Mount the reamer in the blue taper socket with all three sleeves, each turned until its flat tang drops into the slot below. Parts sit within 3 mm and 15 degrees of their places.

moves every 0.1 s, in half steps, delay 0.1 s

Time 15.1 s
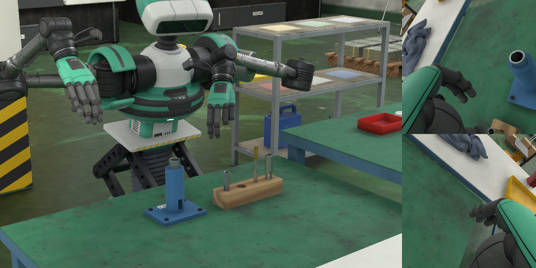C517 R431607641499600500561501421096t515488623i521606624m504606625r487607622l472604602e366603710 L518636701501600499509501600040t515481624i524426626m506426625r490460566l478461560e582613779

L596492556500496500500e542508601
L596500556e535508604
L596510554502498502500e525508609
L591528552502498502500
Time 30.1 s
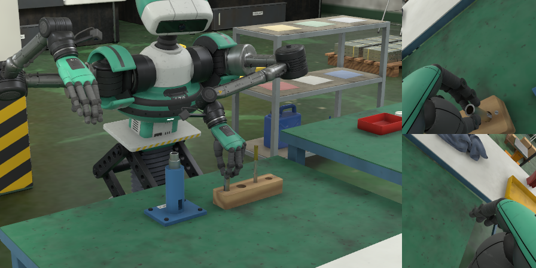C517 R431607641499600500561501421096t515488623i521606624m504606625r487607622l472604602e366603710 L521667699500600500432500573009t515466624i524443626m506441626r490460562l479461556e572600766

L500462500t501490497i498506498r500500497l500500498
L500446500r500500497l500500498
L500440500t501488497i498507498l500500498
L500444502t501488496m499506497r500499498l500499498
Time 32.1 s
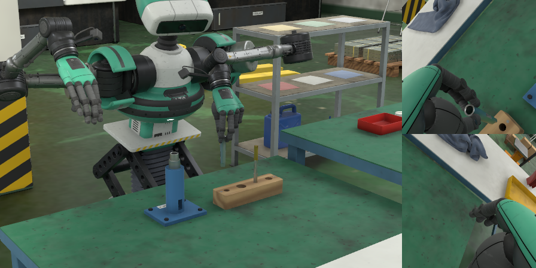C517 R431607641499600500561501421096t515488623i521606624m504606625r487607622l472604602e366603710 L516638697499600500473500596008t515466624i524444626m505441625r490458556l478458551e576591774

L452452477500538502500e483486482
L446456476500538502500
L443456475498536502500
L443462475498536502500
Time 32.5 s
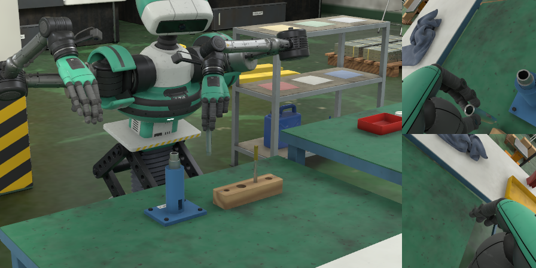C517 R431607641499600500561501421096t515488623i521606624m504606625r487607622l472604602e366603710 L504628691498600501501499600008t515466624i524444626m505441625r490458556l478458551e572588769

L443466475498538500500
L446470476498538500500
L450474478498536502500
L456480481498536502500
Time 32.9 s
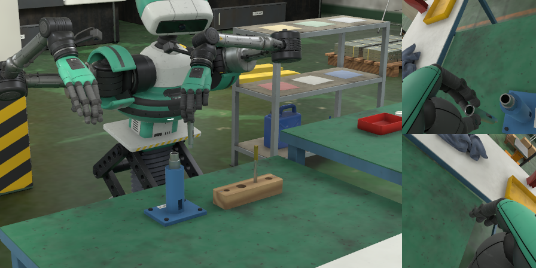C517 R431607641499600500561501421096t515488623i521606624m504606625r487607622l472604602e366603710 L492622686498600501529500596008t515466624i524444626m505441625r490458556l478458551e566589762

L463484484498536502500
L470492487498536502500
L476500490498534502500e485512484
L487504494498528500500e493510491
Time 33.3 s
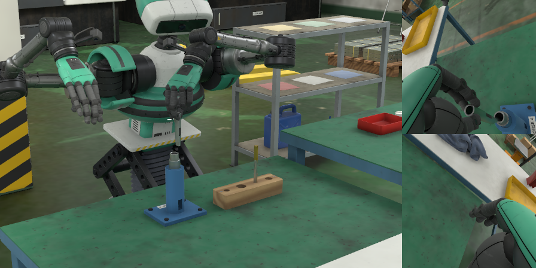C517 R431607641499600500561501421096t515488623i521606624m504606625r487607622l472604602e366603710 L485620683497600501554501584008t515466624i524444626m505441625r490458556l478458551e561592757

L495506497500522500500
L498506498500512502500
hold
hold
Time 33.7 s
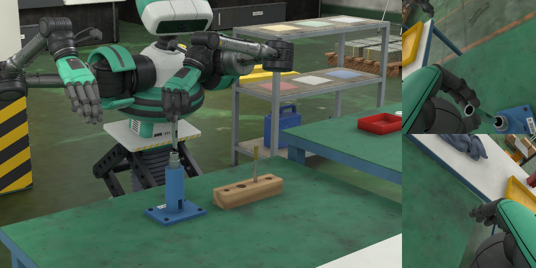C517 R431607641499600500561501421096t515488623i521606624m504606625r487607622l472604602e366603710 L485621682497600501562501578008t515466624i524444626m505441625r490458556l478458551e561595756

L500498502
L500500502500502500500
L498504502500506502500
L499508504500510502500
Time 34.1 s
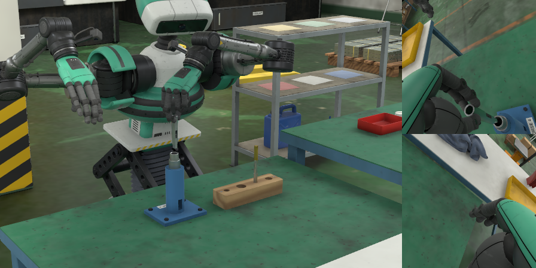C517 R431607641499600500561501421096t515488623i521606624m504606625r487607622l472604602e366603710 L484622682496600501564502577008t515466624i524444626m505441625r490458556l478458551e561595756

L500512502500508502500
L500514502
L500516502
L500514502
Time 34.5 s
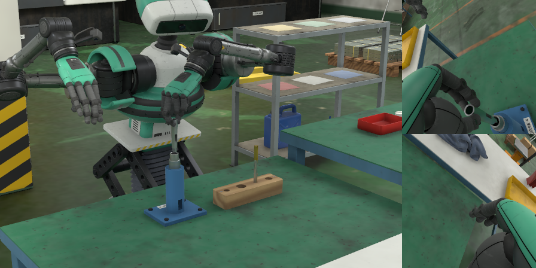C517 R431607641499600500561501421096t515488623i521606624m504606625r487607622l472604602e366603710 L484625683496600501566502575008t515466624i524444626m505441625r490458556l478458551e562598756

L500508500
hold
hold
L500522500
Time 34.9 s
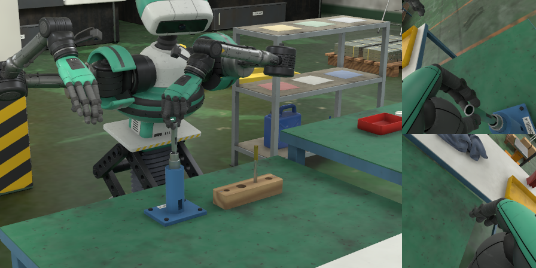C517 R431607641499600500561501421096t515488623i521606624m504606625r487607622l472604602e366603710 L484626683496600501566502575008t515466624i524444626m505441625r490458556l478458551e562599756

L500546500500502502500
L500556500
L502552500
L500540500
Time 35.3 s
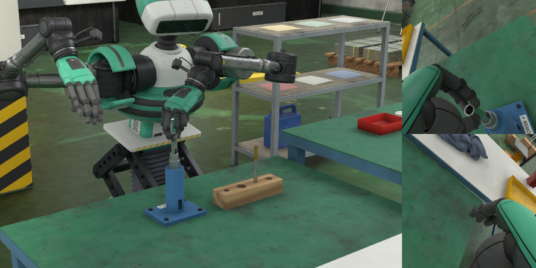C517 R431607641499600500561501421096t515488623i521606624m504606625r487607622l472604602e366603710 L484637682495600502567502574008t515466624i524444626m505441625r490458556l478458551e563605757

L498530500e505508503
L498522500
L500518502
L500514502
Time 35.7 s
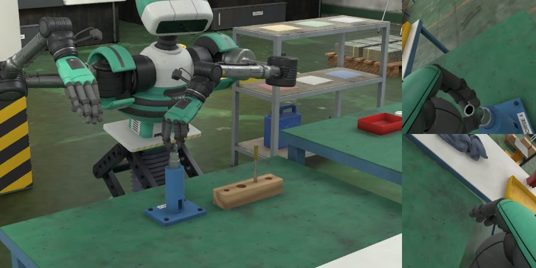C517 R431607641499600500561501421096t515488623i521606624m504606625r487607622l472604602e366603710 L484643683495600502567502574008t515466624i524444626m505441625r490458556l478458551e564607757

L500508500
L500504500
hold
hold
Lt500494499i499504499m500503499
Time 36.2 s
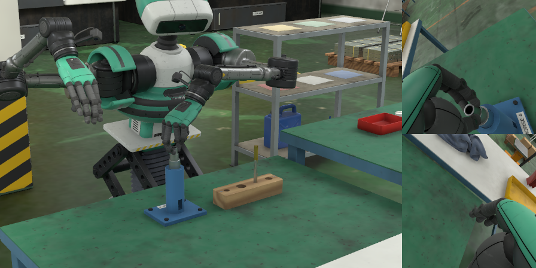C517 R431607641499600500561501421096t515488623i521606624m504606625r487607622l472604602e366603710 L484644682495600501567503574008t515466624i524444626m505441625r490458556l478458551e564607757

L502500500t499500500i500501500m500500501
Lt500501500i500499500m500499500
L500500500t500501500i500498500m500498500
Lt500502500i500497500m500497500
